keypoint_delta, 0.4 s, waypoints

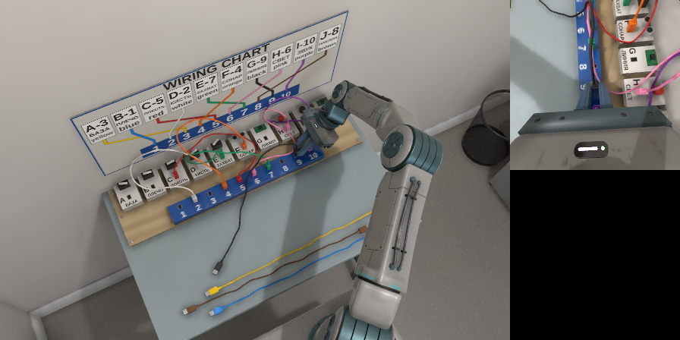R 141 1295 690, -51 82 -25, -45 0 90, 14. Base. Camera 1358, 1 90 43, 100 -1 0

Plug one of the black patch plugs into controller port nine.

R500517500494500512506500488 B500500500
